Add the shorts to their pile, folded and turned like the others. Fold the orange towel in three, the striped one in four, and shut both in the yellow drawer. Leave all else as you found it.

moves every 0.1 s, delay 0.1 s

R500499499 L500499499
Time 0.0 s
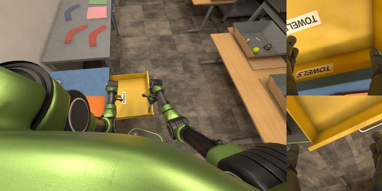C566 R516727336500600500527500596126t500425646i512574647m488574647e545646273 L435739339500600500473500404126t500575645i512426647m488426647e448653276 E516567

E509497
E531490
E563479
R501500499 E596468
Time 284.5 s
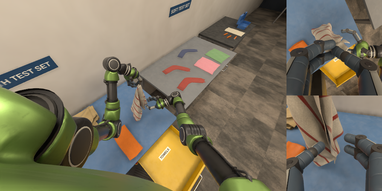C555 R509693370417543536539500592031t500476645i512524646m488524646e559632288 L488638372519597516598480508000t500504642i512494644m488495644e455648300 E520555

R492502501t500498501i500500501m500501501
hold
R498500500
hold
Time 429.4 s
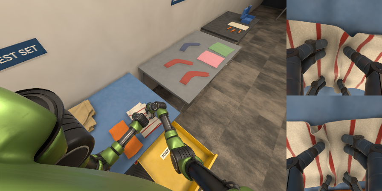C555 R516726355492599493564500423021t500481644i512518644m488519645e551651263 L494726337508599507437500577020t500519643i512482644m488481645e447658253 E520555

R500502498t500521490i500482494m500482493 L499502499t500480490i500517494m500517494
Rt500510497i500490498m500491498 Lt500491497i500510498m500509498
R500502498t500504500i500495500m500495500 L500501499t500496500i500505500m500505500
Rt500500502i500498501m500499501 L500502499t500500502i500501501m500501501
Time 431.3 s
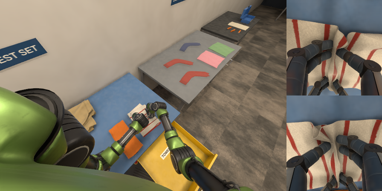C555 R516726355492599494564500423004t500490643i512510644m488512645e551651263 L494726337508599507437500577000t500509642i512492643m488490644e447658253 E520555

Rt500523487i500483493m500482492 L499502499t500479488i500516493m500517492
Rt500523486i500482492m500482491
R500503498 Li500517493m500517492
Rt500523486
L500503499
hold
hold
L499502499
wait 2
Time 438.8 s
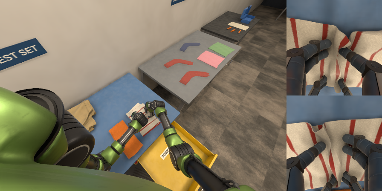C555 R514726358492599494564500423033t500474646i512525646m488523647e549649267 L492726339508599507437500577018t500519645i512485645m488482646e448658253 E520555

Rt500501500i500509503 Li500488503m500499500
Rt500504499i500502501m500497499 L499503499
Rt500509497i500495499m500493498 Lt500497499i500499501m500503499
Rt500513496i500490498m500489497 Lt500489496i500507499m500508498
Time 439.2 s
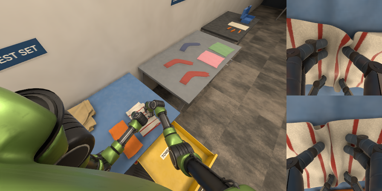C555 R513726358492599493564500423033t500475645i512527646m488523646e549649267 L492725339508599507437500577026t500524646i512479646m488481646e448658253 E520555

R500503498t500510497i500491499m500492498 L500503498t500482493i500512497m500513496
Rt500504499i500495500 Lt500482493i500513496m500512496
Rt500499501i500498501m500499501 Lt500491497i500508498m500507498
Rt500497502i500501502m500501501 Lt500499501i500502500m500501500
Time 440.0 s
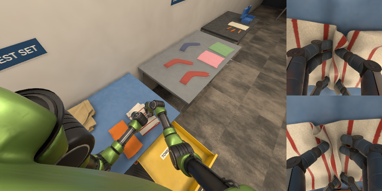C555 R513726358492599493564500423019t500482644i512519645m488516646e549649267 L492726339508599507437500577004t500511643i512490644m488490645e448658253 E520555

hold
Rm500501500 L500502500t500502501i500496502m500498501
Lt500502501
hold
Lt500502501i500496502
Lm500499500
Rt500497501i500504502m500503501 Lt500504501i500494502m500497501
Rt500494501i500506502m500506501 L499502499t500507501i500491502m500493501
Rt500492501i500507502m500508501 Lt500508501i500490502m500491500
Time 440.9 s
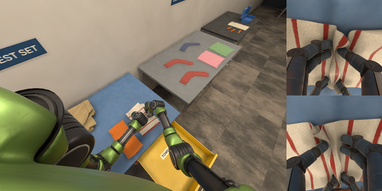C555 R513726358492599494564500423022t500480645i512520645m488518646e549649267 L492726339508599507437500577010t500515644i512489644m488487646e448658253 E520555

Rt500493500m500507500 Lt500507501i500490502m500492500
Rt500494500i500508502 Lt500506501i500490503m500493500
Ri500508502m500504500 Lt500505501i500490503m500497501
Rt500497500i500509502m500502500 Li500490503m500499500
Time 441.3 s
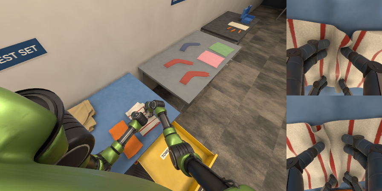C555 R513726358492599494564500423033t500473645i512521645m488525647e549649267 L492726339508599507437500577023t500521645i512483645m488479646e448658253 E520555

Rt500496500i500511502m500502500 L500503499t500506501i500488503m500499500
R500503498i500512503 Li500487503m500499500
Rt500497500i500514502m500503500 L500502499t500507500i500485503m500497500
R500503498t500499500i500513502 L499502499i500485503
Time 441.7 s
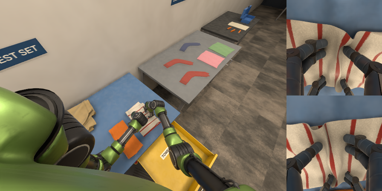C555 R513726358492599494564500423040t500469645i512525646m488527647e549649267 L492726339508599507437500577031t500526646i512479645m488478646e448658253 E520555

R500503498t500499500i500514502m500503500 Lt500506500i500484503m500496500
Ri500512502 L499503500t500502500i500485503
Rt500498500i500513502m500503500 Lt500501500i500485502m500495500
R500503497 L500503499i500486502
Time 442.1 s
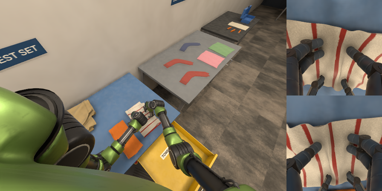C555 R513725359492599493564500423047t500468645i512533646m488530647e549649267 L492725340509599507437500577042t500531646i512471646m488474647e448658253 E520555

Rt500497500i500511501m500504500 L500502499t500501500i500485502m500495500
R500503498 Lm500497500
Rt500497500i500509501m500504500 L499502499t500503500i500487501m500496500
Ri500506501 Li500490501
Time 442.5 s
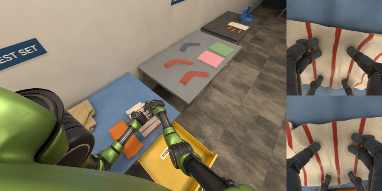C555 R513725359492599493564500423054t500465645i512540647m488534647e549649268 L492725340509599507437500577049t500532646i512463647m488469647e448658253 E520555

Rt500497500i500506501m500503500 Lt500504500i500491500m500496500
Rt500497500i500504501 L500502499i500494500
R500503497t500496500i500505500m500503500 Lt500505500i500494500m500496500
L499502500i500496500
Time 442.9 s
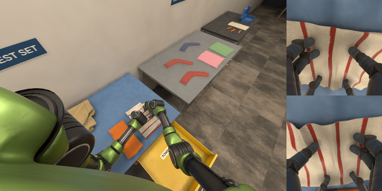C555 R513725359492599493564500423060t500462645i512542647m488536647e549649268 L491725340509599507437501577057t500535646i512457647m488466647e448658253 E520555

R500503498t500497500i500505500m500504500 Lt500505500i500495500m500495500
Lt500503500i500497501
R500503498i500503501 Li500499501
Ri500502501 L500502499i500500501m500499500
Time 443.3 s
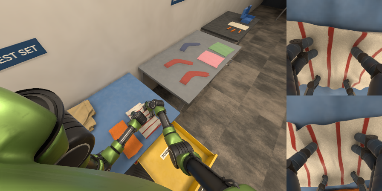C555 R513725359492599493564500423066t500459645i512544647m488540647e549648268 L491725340509599507437500577066t500540646i512455647m488461647e448658253 E520555

Ri500501501 Lt500498500i500499500m500502500
Ri500500501 Lt500493499i500504500m500505500
Lt500488498i500509499m500509499
Ri500499500 Lt500502500i500506500m500498500
Ri500499500 Lm500496500
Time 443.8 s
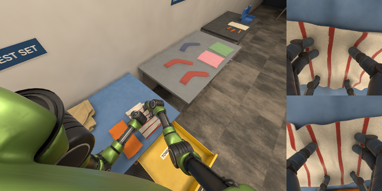C555 R513725359492599493564500423066t500459645i512544647m488540647e549648268 L491726340509599507437501577053t500532644i512459646m488466646e448658253 E520555

Ri500498500 Li500504501
hold
Ri500497501
Li500504501
R500503498i500496501 Li500504501
R500504498500500500500 L500503500500500500500
Li500504501
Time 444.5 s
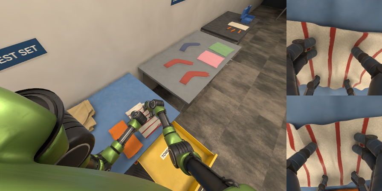C555 R513725359492599493564499423065t500459645i512543647m488540647e549648268 L491725340509599506437501577063t500540645i512460646m488461646e448658253 E520555

R499504498499500500500i500495501 L499503500499500499500i500505501
hold
hold
R500503498i500495500
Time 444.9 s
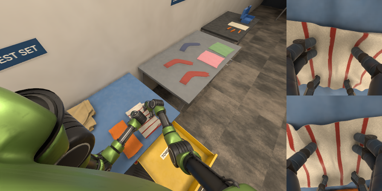C555 R513726359493599492564498423065t500459645i512542647m488540647e548648269 L491726340510599505437503577063t500540645i512460647m488461646e448658254 E520555

Ri500494500
Li500504500
L500503500t500501500
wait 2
Rt500501500i500497500m500499499 Lt500499500m500501500
R499504499t500507500i500494500m500494500 Lt500494500i500505500m500505500
Rt500514498i500490499m500490499 Lt500489499i500508499m500508499
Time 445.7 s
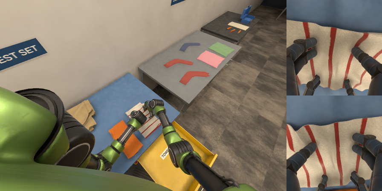C555 R513726359493599492564498423064t500459645i512540646m488540646e548648269 L491726340510599505437503577062t500540645i512461647m488461646e448658254 E520555

Rt500516497i500487499m500488499 Lt500486498i500511499m500510499
R500503498t500512498m500490499 Li500510499m500508499
Ri500491500 Lm500506500
Rt500501501i500495501 Lt500498500m500503500
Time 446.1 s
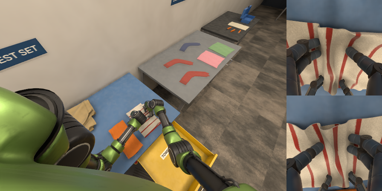C555 R513726359493599492564498423037t500475643i512530645m488528646e548648269 L491726340510599505437503577040t500527644i512470645m488471645e448658254 E520555

Rt500497501i500499501m500501500 L499502499t500502501i500501501m500499501
Rt500492502i500504502m500506501 Lt500507502i500497502m500495501
R500503498t500489502i500507502m500508501 Lt500509502i500495502m500493501
Ri500508502m500507501 Lt500509501i500494501
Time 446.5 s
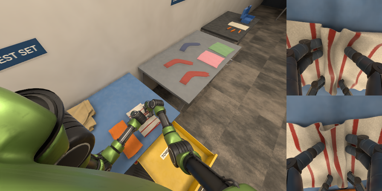C555 R512726359493599492564498423041t500471644i512528645m488529646e548648269 L491726340510599505437502577042t500529645i512471645m488470646e448658253 E520555

Rt500493501i500509502 Lt500508501i500493501
Rt500495500i500509501 L500503499i500493501
Rt500496500i500509501 Lt500505501i500493502
Rt500499501i500506502m500499500 Lt500501500i500498501m500501500
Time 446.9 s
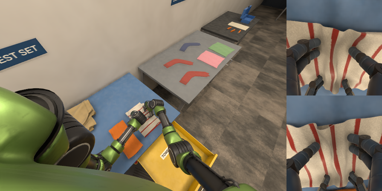C555 R512726359493599492564499423053t500464645i512532646m488535647e548648269 L491726340510599506437502577052t500536645i512467646m488466647e448658253 E520555

Rt500505500i500498501m500496500 Lt500493499i500504500m500505499
Rt500513498i500491500m500491499 Lt500485497i500510499m500510498
Rt500520495i500484497m500486497 Lt500479495i500515498m500515497
Rt500520494i500482496m500485496 Lt500482495i500515497m500514497
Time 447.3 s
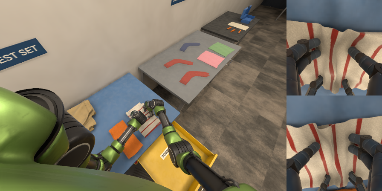C555 R513726359493599492564498423043t500470645i512531646m488529646e548648269 L491726340510599505437502577039t500528644i512471645m488472645e448658253 E520555

Rt500512497i500487498m500490498 Lt500491498i500510499m500508499
Rt500503500i500495501m500496500 Lt500498501
Rt500495503i500502503m500502502 Lt500505503i500498502m500497502
Rt500488504i500509503m500508502 Lt500511504i500492503m500492502
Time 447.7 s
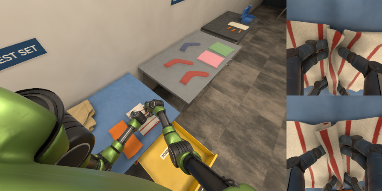C555 R512726359493599492564498423016t500485641i512517643m488518644e548648269 L491726340510599505437502577016t500516641i512483643m488482644e448658253 E520555

Rt500486504i500513503m500511502 Lt500514503i500488503m500489502
Rt500489502i500514503 Lt500512502i500487503
Rt500491502i500513503 Lt500510502i500488503
Rt500493501i500511502 Lt500508502i500489503
